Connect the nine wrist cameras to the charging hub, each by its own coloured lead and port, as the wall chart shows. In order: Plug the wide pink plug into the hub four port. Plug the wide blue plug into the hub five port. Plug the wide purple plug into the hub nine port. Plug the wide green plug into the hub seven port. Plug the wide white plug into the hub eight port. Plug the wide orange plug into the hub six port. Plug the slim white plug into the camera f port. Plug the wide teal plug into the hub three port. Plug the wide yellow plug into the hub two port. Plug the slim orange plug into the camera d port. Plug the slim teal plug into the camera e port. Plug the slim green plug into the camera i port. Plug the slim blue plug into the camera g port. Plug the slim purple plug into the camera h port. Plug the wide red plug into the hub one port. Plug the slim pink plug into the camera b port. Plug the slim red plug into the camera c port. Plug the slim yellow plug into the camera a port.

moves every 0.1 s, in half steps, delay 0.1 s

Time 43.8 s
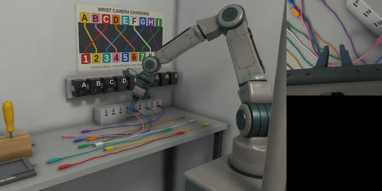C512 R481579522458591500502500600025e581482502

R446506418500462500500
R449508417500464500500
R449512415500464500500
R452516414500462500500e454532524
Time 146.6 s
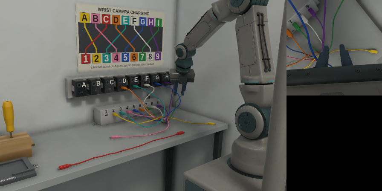C512 R543566554499591541600502498025e582466464

R506532427501538498500
R506532429501538498500
R503534430500538500500
R500534434500538500500
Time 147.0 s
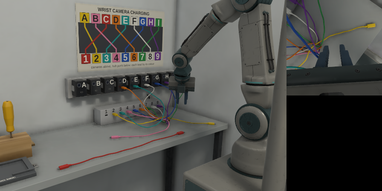C512 R544573539511591540596501471025e582466460

R499532439500538500500
R496532441500538500500
R494532442500538500500
R491534443498538499500
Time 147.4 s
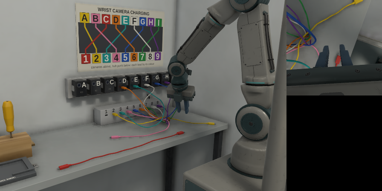C512 R544580526522591536584501446025e578466460

R492534456498536499500
R490538476500532500500
R490534493500526500500
R491526502500516500500
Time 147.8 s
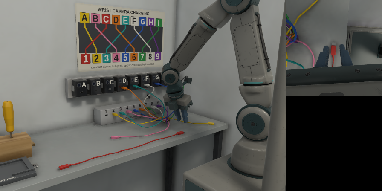C512 R542587518530591529568501427025e570469465

R497514503500510500500
hold
R499500502
hold
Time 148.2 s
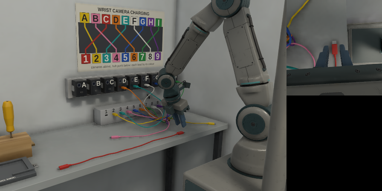C512 R541590519532591527563500423025e568469467

hold
R497514497500500500496
R495528495498502499500
R495534496
R496528499
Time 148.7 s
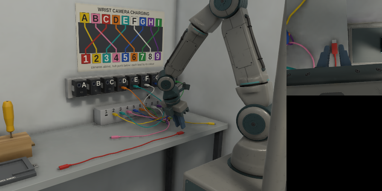C512 R540594518533591526563499422021e564471469

R499522498
R501518498
hold
R500504500
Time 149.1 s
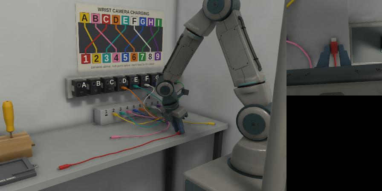C512 R540598518533591526563499422021e561472471

hold
R500500500500500500479
hold
hold
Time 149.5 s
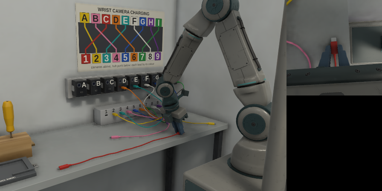C512 R540599518533591526563499422015e561472471

hold
R507494506500498500500
R521484514500492500500
R535470522500482500500
R542454529500474500500
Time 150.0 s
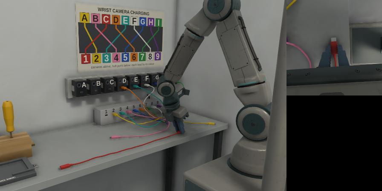C512 R543596520532591527566499425015e566471469

R530442525501468498500
R509436513501464498500
R487432501502462499500
R475432493500462500500
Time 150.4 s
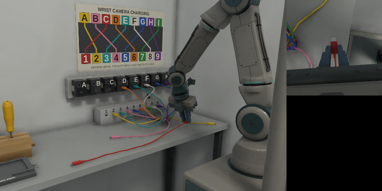C512 R547584524525591534582499443015e579466460

R470436489500464500500
R465440490500464500500
R455448489500462500500
R445458489500462500500
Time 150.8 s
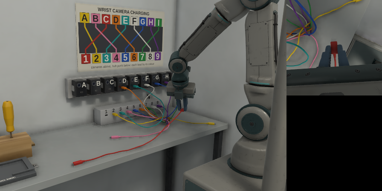C512 R540571522514591540594500467015e587465451

R433472487500462500500
R419484485500462500500
R407498484500464500500
R399510484500464500500
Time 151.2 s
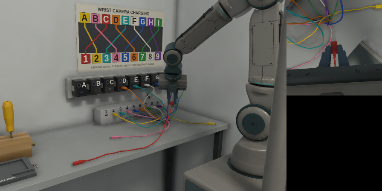C512 R525565519503590542600500494015e585465452

R396518487500464500500
R393522495500466500500
R395528505499468502500
R396532514499468502500
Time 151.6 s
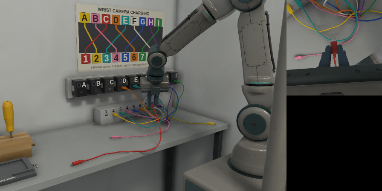C512 R503569516493591542598499519015e572467460

R401536526501470502500
R406538538502474501500
R410542547500476500500
R412542554499476502500
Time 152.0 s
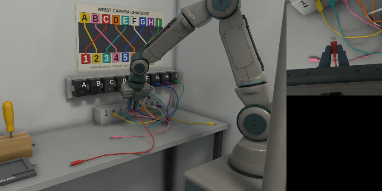C512 R482577522484591539592499539015e557474471

R421540552499478502500
R433534545502482501500
R447526539502484501500
R464518531499482502500
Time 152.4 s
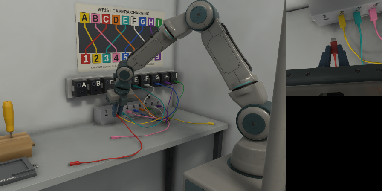C512 R467585532478591536585499552015e546483481

R479512523499482502500
R487506517500486500500
R491502508502492501500
hold
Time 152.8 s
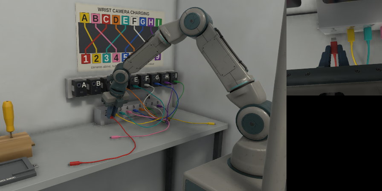C512 R462588536474591534579500562015e545486486

hold
hold
hold
R500500508498498499500
R496500515496498501500
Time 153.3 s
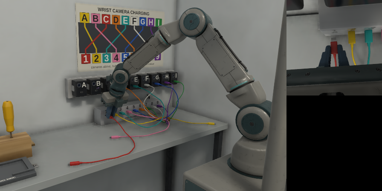C512 R462588537473590534578500562015e545486487

R493502519
R489500516
R487500515
R487500515
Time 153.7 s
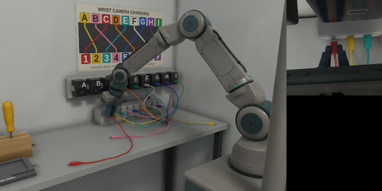C512 R460588540473591532578501563015e545488490

R486500519
R484500520
R484500518
R490500512
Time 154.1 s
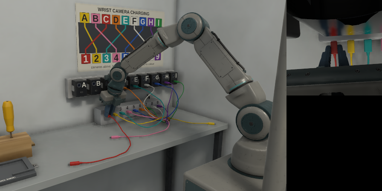C512 R459588542474592531578501562015e544490491

R495500505
R501500498
R503500497
hold
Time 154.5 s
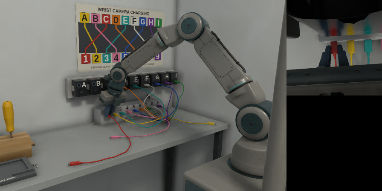C512 R459588542473591532578501562015e544489490

hold
R503498497500500500510e505502505
R501498496500500500507
hold
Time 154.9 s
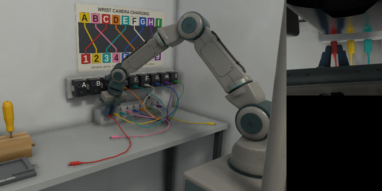C512 R459588541472591532578502563024e545489491

hold
R502500501
R505490495501494498500
R510478486501486498500
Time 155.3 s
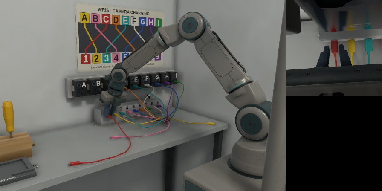C512 R460588541472591532578501563022e546488491

R516470471500476500500
R525470457498470499500
R528476446498466499500
R528482439500464500500
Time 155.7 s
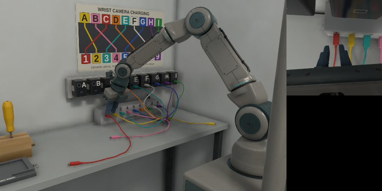C512 R463582534468591527565501576022e555483489

R523488440500464500500
R520490445501464498500
R513496454499462498500
R508498459498462499500
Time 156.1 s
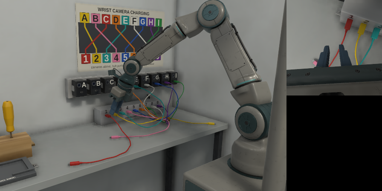C512 R468579522462591518543500590022e563479488

R504502464498464499500
R504504464500464500500
R505510462500462500500
R508516459500462500500
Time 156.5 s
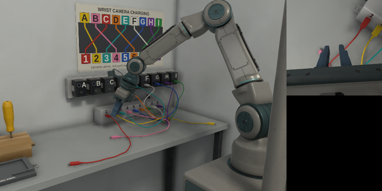C512 R469579514458591507517500599022e567480493

R511524455498464499500e515516535
R513530456500464500500e512518537
R512534466500466500500
R507536477500472500500
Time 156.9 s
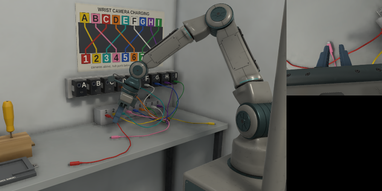C512 R471584505458591496490500600022e570483500

R501532490498480499500
R499524498498486499500
hold
hold
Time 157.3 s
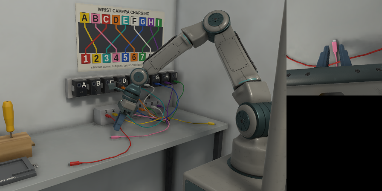C512 R472590503459591489477501597022e569487505

hold
hold
R499514502502500501496
R499526502
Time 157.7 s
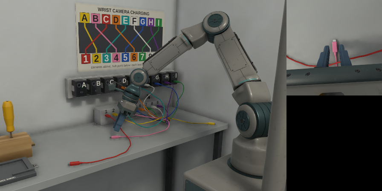C512 R472590503459590489477501597022e569488505

R500530500502498499500
R500524500
R500518500
R500516500
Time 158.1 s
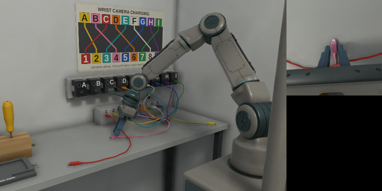C512 R471596503459591490476499597018e566489506

R499510502
hold
hold
R500498500500500500482
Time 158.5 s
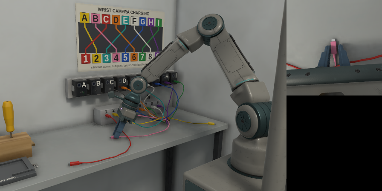C512 R471598503459591490476499597018e565490506

hold
R500500500
hold
R501498498500502500500
R502488499500508500500
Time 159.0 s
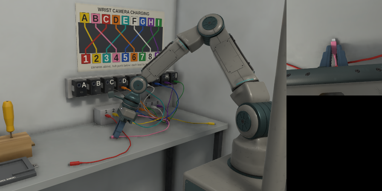C512 R471598503459591490476499597012e565489506

R502474499500514500500
R497448503500524500500
R490426512500532500500
R483412522500536500500
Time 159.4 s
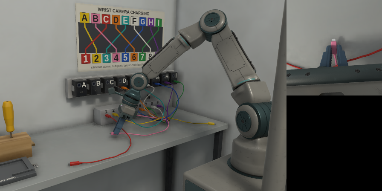C512 R471590504458591496489500599012e567483498

R479412529500536500500
R479424529502538501500
R480438526501538502500
R483456524501538502500
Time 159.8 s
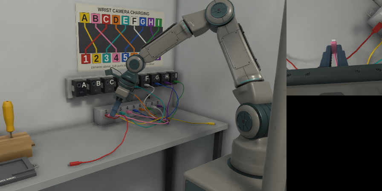C512 R467573509459591507516499599012e567477487

R485468525500538500500
R485476525500538500500
R482476526502538501500
R479472531502538501500
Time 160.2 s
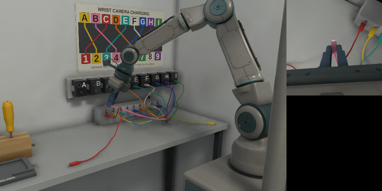C512 R464567514462591518543500590012e562476481

R473464538500538500500
R467458545500538500500
R466456546502536501500
R468468541502530501500
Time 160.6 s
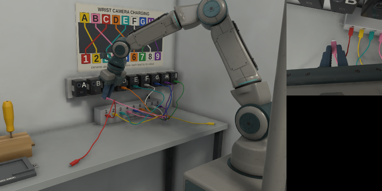C512 R457559523469591528566499575012e555478481

R474484532501524502500
R483498524499518502500
R489502516500514500500
hold
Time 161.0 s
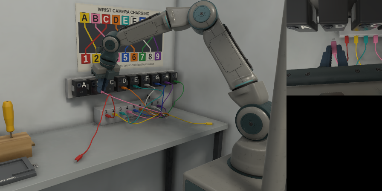C512 R453556529474591533577500563012e549482482

hold
hold
hold
hold
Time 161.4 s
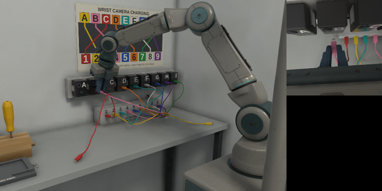C512 R452556530475591533578499562012e549482482

R494500507496500501500
R490500514494500500500
R489502518494500500500e491516524
R489502516e492516521
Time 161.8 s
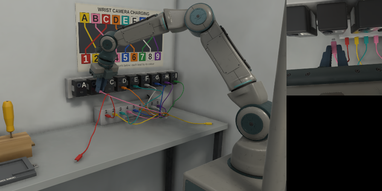C512 R451557531475592531578501562012e548484485

R490500514e489514516
R487500515
R484500518
R481500524501500502500
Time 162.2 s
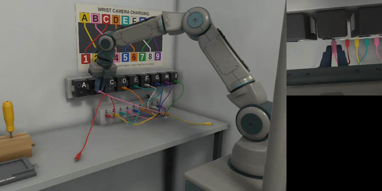C512 R450557533476593529578501562012e546487488

R482500520
R486500513
R492500506
R498500499
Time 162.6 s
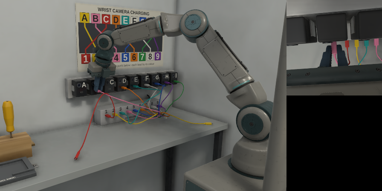C512 R449557534477593528579501562012e545487488

R501500498
hold
hold
R499500498
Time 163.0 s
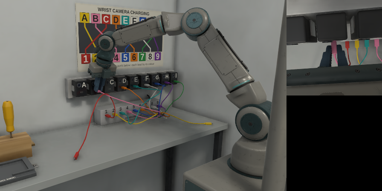C512 R449557534475592529578502562012e546486487

hold
R499500498500500500510
R499500498500500500507
hold
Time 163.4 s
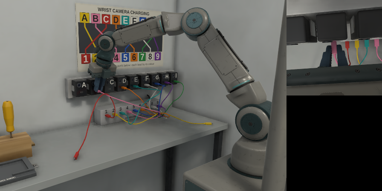C512 R449557534475592530579502562020e546486487

hold
hold
R505486497500496500500
R511468491500490500503
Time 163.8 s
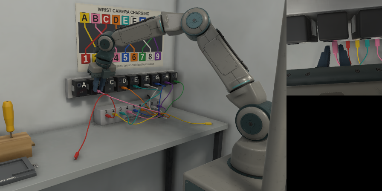C512 R449556533475592530578501563019e547486487

R517454476500482500500
R517452461500472500500
R514464450500464500500
R509484446501462498500
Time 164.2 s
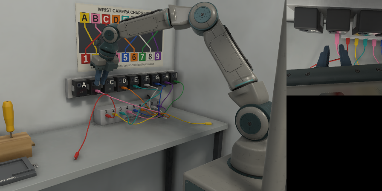C512 R452547526469592525565502576022e554480484

R505498445501462498500
R504500443500462500500
R506498443500462500500
R505500445500462500500
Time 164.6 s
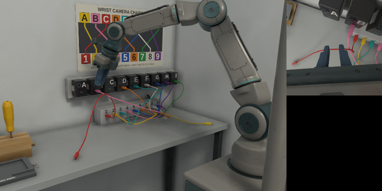C512 R454546514463592516541501591022e559477482

R503504445500462500500
R503504447500462500500
R502506449500462500500
R500510450500462500500e510502515
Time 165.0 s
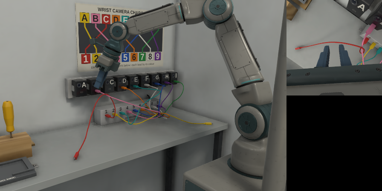C512 R454547503460591506515500599022e563476482

R500512450498462499500
R499514454498462499500
R499518454500462500500
R496518455500462500500
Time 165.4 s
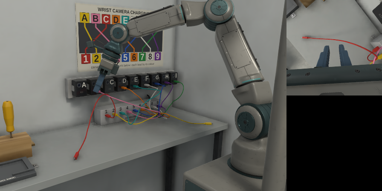C512 R454550493460591494487500599022e563477486

R496518455500462500500
R496520457500462500500
R496520455500462500500
R496518455500462500500
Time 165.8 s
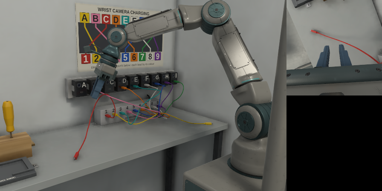C512 R453554483462591484460500592022e561480491

R496520455500462500500
R496520457498462499500
R493522459498462499500
R493526460500462500500
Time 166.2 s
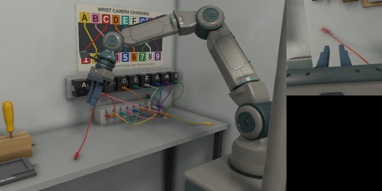C512 R452558474468591474436500577022e557485496

R493528460500462500500
R492532462500462500500
R490534464500462500500
R487536465500462500500
